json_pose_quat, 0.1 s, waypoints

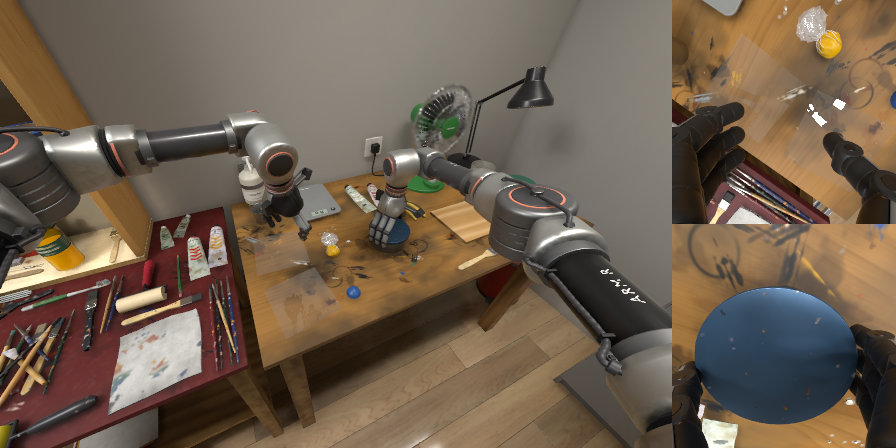R 740 -168 851, 2 -1 -100, -78 63 -2, 126, tips 0 -81 142, 23 62 147, 0 65 147, -23 62 147. L 614 118 976, 26 2 -97, -60 -78 -17, 69, tips 0 44 145, 23 -43 147, 0 -43 147, -23 -43 146. Base. Head 0 41. Camera 133 0 1396, 76 0 -65, 0 -100 0
{"right": {"position": [0.740, -0.168, 0.851], "rotation": [0.008, -0.432, 0.902, -0.007], "gripper": 0.126, "thumb": [0.000, -0.081, 0.142], "index": [0.023, 0.062, 0.147], "middle": [0.000, 0.065, 0.147], "ring": [-0.023, 0.062, 0.147]}, "left": {"position": [0.614, 0.118, 0.976], "rotation": [0.051, -0.936, 0.325, -0.121], "gripper": 0.069, "thumb": [0.000, 0.044, 0.145], "index": [0.023, -0.043, 0.147], "middle": [0.000, -0.043, 0.147], "ring": [-0.023, -0.043, 0.146]}, "base": [0.000, 0.000, 0.000], "head": [0.002, 0.710]}

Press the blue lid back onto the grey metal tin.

{"right": {"position": [0.739, -0.168, 0.847], "rotation": [0.006, -0.432, 0.902, -0.009], "gripper": 0.114, "thumb": [0.000, -0.075, 0.145], "index": [0.023, 0.059, 0.148], "middle": [0.000, 0.060, 0.148], "ring": [-0.023, 0.059, 0.148]}, "left": {"position": [0.615, 0.118, 0.975], "rotation": [0.054, -0.936, 0.326, -0.119], "gripper": 0.070, "ring": [-0.023, -0.042, 0.146]}, "head": [0.005, 0.709]}
